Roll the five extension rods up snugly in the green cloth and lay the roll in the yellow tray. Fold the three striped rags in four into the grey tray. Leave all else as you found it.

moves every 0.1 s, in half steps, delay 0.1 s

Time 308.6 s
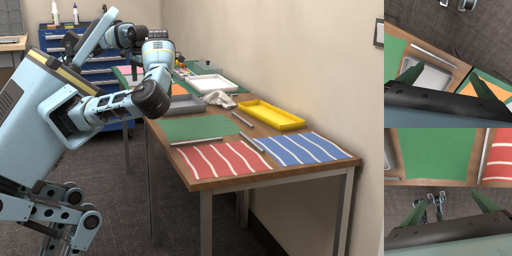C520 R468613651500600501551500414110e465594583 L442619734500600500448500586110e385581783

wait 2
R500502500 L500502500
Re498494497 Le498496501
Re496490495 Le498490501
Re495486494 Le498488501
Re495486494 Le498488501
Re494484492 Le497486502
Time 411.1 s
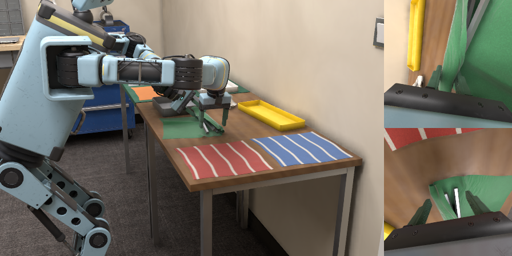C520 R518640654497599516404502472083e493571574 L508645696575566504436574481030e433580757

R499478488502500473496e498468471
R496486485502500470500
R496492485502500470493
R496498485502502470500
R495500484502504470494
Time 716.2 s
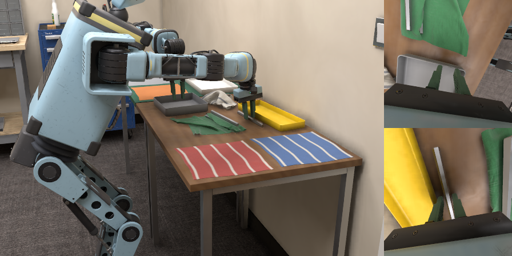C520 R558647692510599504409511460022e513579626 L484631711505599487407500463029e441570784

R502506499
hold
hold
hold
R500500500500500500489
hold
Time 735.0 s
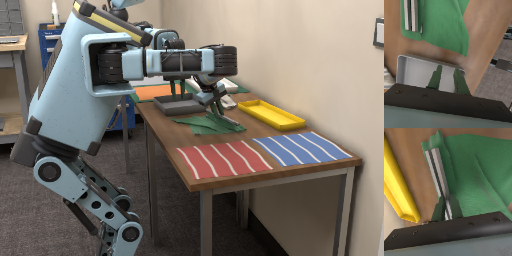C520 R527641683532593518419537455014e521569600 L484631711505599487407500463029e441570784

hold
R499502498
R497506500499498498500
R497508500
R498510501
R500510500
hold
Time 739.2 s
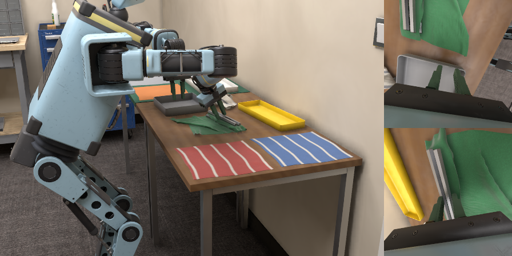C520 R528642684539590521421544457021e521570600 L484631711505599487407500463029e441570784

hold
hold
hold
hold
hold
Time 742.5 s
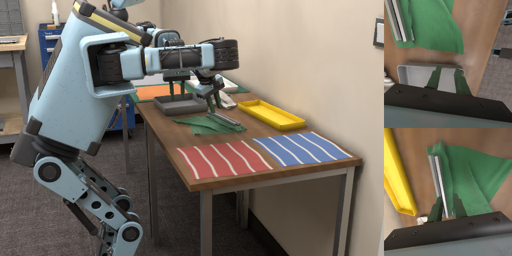C520 R522633678525595517424530443025e522563594 L482632708502600492401501485032e446570781

R484500480491480505500 L495504491506522501500
R484500477491480505503 L497504490506522501500
R486502476491480505500 L497504490506520501500
R486502476492480503500 L495502491506520501500
R487500477491480505500 L497502492506522501500
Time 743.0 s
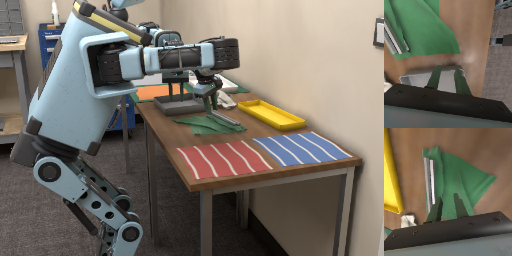C520 R518633672518597514434522428028e522562590 L481633706501600496400501505032e451570778

R486500478491480505500 L498504491504522499500
R486500478491480505500 L498504491504522499500e516492488
R486500478492480503500 L495504491503522500500
R487500480492480503503 L496502488501522502500
R487502480491478505500 L497504490501522502500
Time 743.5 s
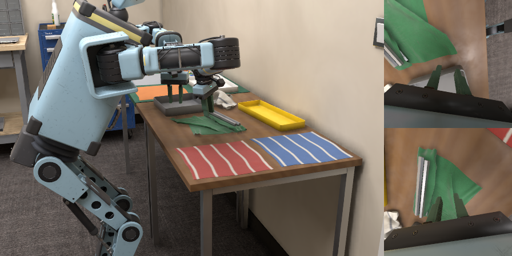C520 R514633666512599509449514415028e522561587 L480634703500600500403500525032e454569775

R488500481491480505503 L498504491500522500500
R486500483491480505500 L497504490500522500500
R485500484492480503500 L497504490500522500500
R485502484494480505500e499492498 L497504490500522500500
R485502487494478505500 L497506490500524500500
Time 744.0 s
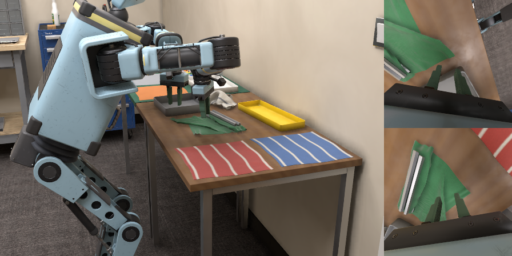C520 R510634661508600503465506406032e522559586 L480635700500600500411500545032e457570773

R484502490495478504500 L497506490500524500500
R484502490497478502500 L498506491500522500500
R485504487500478503500 L498506491500522500500
R483506488500478503500 L497508490500522500500
R483510488500478503500 L497510490500522500500
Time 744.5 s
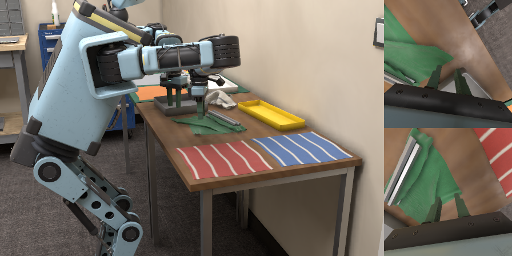C520 R506634658504600502485502401032e522560584 L479636698500600500422500563032e459571771

R483510491497478502500 L497510490500522500500
R485512491497478502500 L497510490500522500500e510498490
R485514491498478504500 L497512490500522500500
R485516491500478503500 L496514488500522500500
R488518494500478503500 L496516488500522500500
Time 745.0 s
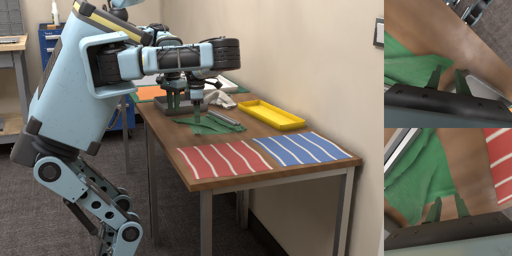C520 R502638655501600500506500400032e522562584 L478639695500600500437500578032e461572769

R492518496500482503500 L496516488500520500500
R493520498498486501500 L495518491500516500500
R496524498498492501500 L497524492500512500500
R497524500 L497526492500508500500
R499516498 L499516496
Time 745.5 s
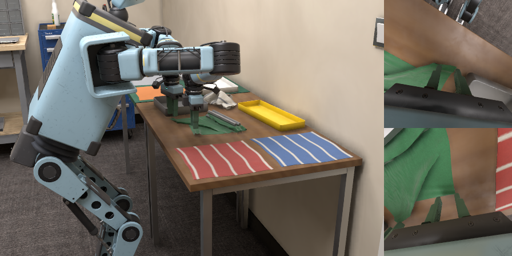C520 R500643654500600499519499402032e522565584 L477645692500600500449500586032e463575766

hold
L498500501
hold
R498502501 L500502500
R498508501 L502508499
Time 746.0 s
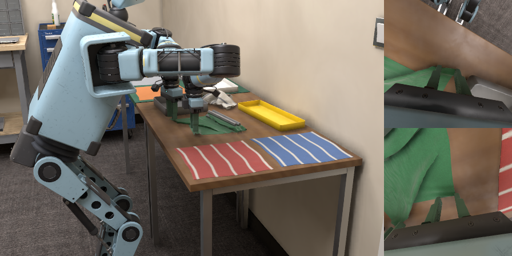C520 R500645654500600500519500402032e522566584 L477646692500600500450500587032e463576766

R500514503 L502514496
R500516503502500499500 L502516496
R498516504 L500516497
hold
hold
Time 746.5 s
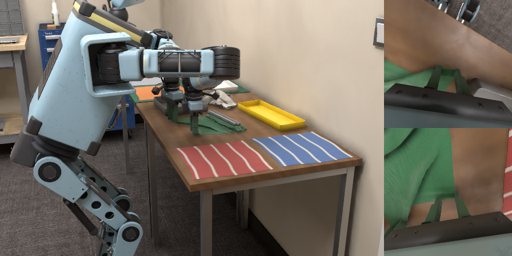C520 R500648655500600500519500402032e522568585 L477650691500600500450500587032e464578766

R500500500
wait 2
R500502500 L502502499
R500504500 L502506499
R500506500 L500506500
R500506500500500500494 L500508500500500500494
R500508500 L500506500
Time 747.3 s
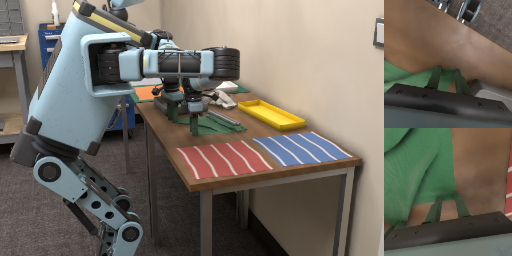C520 R499649655500600500519500402031e522569585 L477650691500600500450500587032e464578765

R502506499
hold
R502506499500500500495 L500506503498500501494
hold
R500504500498500501494 L500506500500500500495
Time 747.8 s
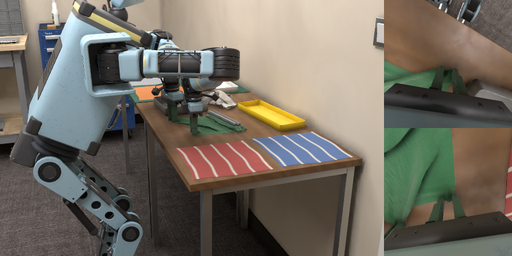C520 R500649655501600501519500402021e522569585 L477650691500600500450501587020e463578766

hold
R500506500500500500495 L500504500500500500494
hold
R502504499500500500497 L500506500500500500497
hold
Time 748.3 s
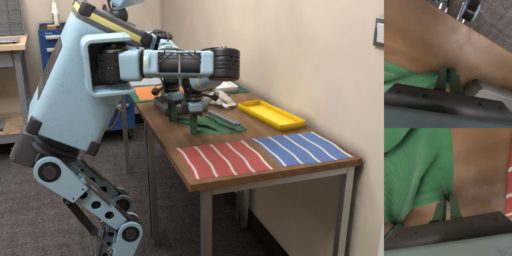C520 R499649655501600500519500402005e522569585 L477650691501600500450500587007e464578766

R502506499500500500495
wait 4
R500504500
hold
hold
R502506499
L500504500
hold
